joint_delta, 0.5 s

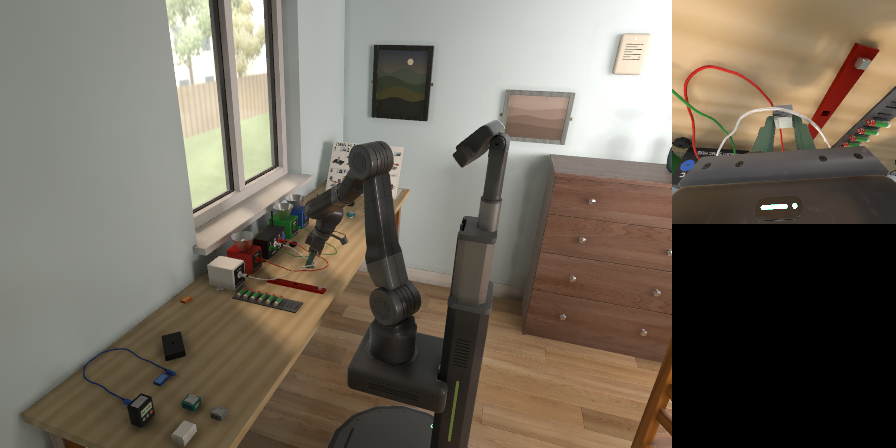R joints 30 24 99 23 44 -62, 446 -226 60, 36 10 -93, -28 96 0, 26. Torso joints 335. Base. Camera -171 1144 870, 32 -86 -40, -94 -35 1

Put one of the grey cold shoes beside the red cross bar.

R458461554385439829497 B500500500
